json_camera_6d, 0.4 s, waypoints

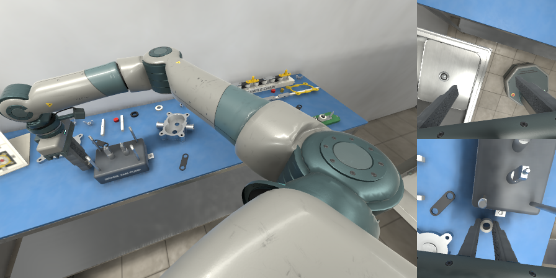R -433 84 589, 0 65 76, 32 72 -61, 26. L -616 241 91, 0 65 76, 72 -53 45, 128. Base. Head -44 49. Camera 534, 0 -65 -76
{"right": {"position": [-0.433, 0.084, 0.589], "rotation": [0.946, -0.249, 0.209, 0.325, 0.719, -0.615], "gripper": 0.026}, "left": {"position": [-0.616, 0.241, 0.091], "rotation": [-0.699, -0.545, 0.464, 0.715, -0.531, 0.454], "gripper": 0.128}, "base": [0.000, 0.000, 0.000], "head": [-0.773, 0.863]}

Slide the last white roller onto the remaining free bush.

{"right": {"position": [-0.406, -0.003, 0.495], "rotation": [0.946, -0.247, 0.210, 0.324, 0.719, -0.615], "gripper": 0.001}, "left": {"position": [-0.616, 0.241, 0.090], "rotation": [-0.699, -0.545, 0.463, 0.715, -0.531, 0.454], "gripper": 0.128}, "base": [0.000, 0.000, 0.000], "head": [-0.770, 0.863]}
